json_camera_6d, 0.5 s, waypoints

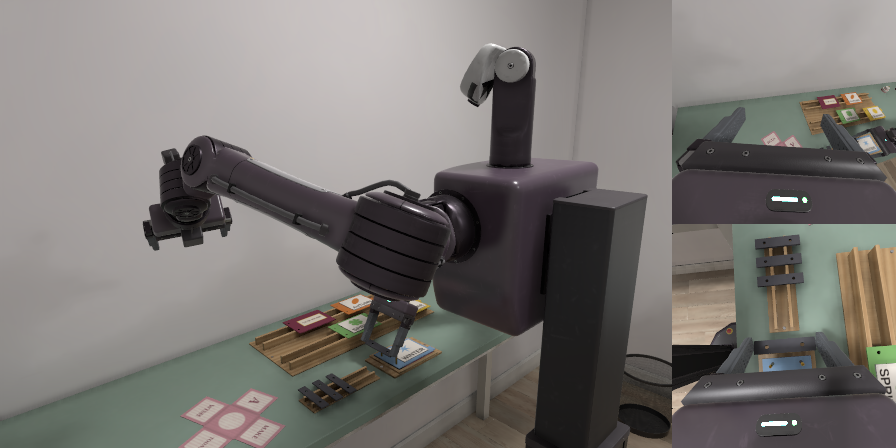R 108 296 1162, -37 92 -9, -63 -18 76, 90. L -265 23 856, -25 35 90, 93 -19 33, 110. Base. Camera 648, -3 -97 -25
{"right": {"position": [0.108, 0.296, 1.162], "rotation": [-0.681, -0.340, -0.649, -0.631, -0.179, 0.755], "gripper": 0.090}, "left": {"position": [-0.265, 0.023, 0.856], "rotation": [-0.289, -0.916, 0.278, 0.925, -0.193, 0.326], "gripper": 0.110}, "base": [0.000, 0.000, 0.000]}

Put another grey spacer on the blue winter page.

{"right": {"position": [0.132, 0.301, 1.182], "rotation": [-0.702, -0.285, -0.652, -0.631, -0.176, 0.756], "gripper": 0.086}, "left": {"position": [-0.266, 0.023, 0.856], "rotation": [-0.289, -0.916, 0.279, 0.925, -0.192, 0.327], "gripper": 0.110}, "base": [0.000, 0.000, 0.000]}
